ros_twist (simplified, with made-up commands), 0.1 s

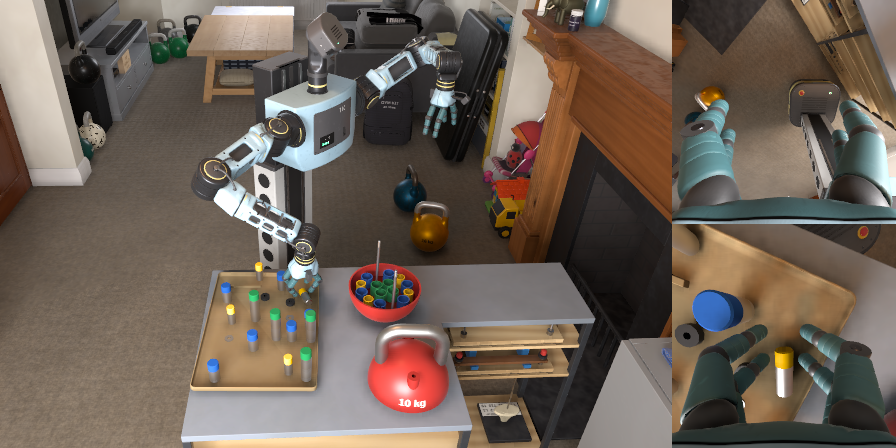R 287 -370 28, -21 12 -97, 49 87 0, 33, tips 19 -25 131, 19 25 131, -19 25 131, -19 -25 131. L 367 272 357, 0 0 -100, 0 -100 0, 112, tips 19 66 131, 19 -66 131, -19 -66 131, -19 66 131. Base. Camera 1168 -1378 1158, -50 66 -56, 79 61 2

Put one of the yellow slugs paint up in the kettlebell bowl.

right_twist: {linear: {x: 0.000, y: 0.000, z: 0.000}, angular: {x: 0.00, y: 0.00, z: 0.00}}
right_gripper: {position: 0.033}
right_thumb: {thumb_x: 0.000, thumb_y: 0.000, thumb_z: 0.000}
right_index: {index_x: 0.000, index_y: 0.000, index_z: 0.000}
right_middle: {middle_x: 0.000, middle_y: 0.000, middle_z: 0.000}
right_ring: {ring_x: 0.000, ring_y: 0.000, ring_z: 0.000}
left_twist: {linear: {x: 0.000, y: 0.000, z: 0.000}, angular: {x: 0.00, y: 0.00, z: 0.00}}
left_gripper: {position: 0.112}
left_thumb: {thumb_x: 0.000, thumb_y: 0.000, thumb_z: 0.000}
left_index: {index_x: 0.000, index_y: 0.000, index_z: 0.000}
left_middle: {middle_x: 0.000, middle_y: 0.000, middle_z: 0.000}
left_ring: {ring_x: 0.000, ring_y: 0.000, ring_z: 0.000}
cmd_vel: {linear: {x: 0.000, y: 0.000}, angular: {z: 0.00}}
